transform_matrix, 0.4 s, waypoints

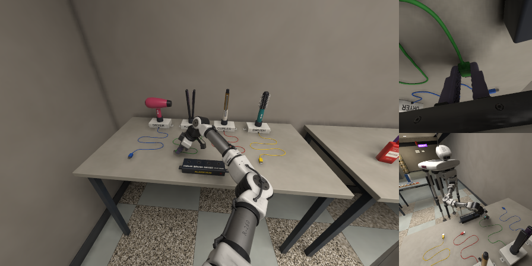R 864 -166 34, 31 47 -83, -84 54 -1, 17. Base. Camera 252 -35 552, 77 -32 -55, -39 -92 0
matrix: -0.443 -0.842 0.307 0.864 -0.698 0.539 0.471 -0.166 -0.562 -0.005 -0.827 0.034; gripper: 0.017
base: 0.000 0.000 0.000

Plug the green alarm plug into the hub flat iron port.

matrix: -0.222 -0.972 0.079 0.843 -0.932 0.235 0.277 -0.180 -0.288 -0.012 -0.958 0.084; gripper: 0.000
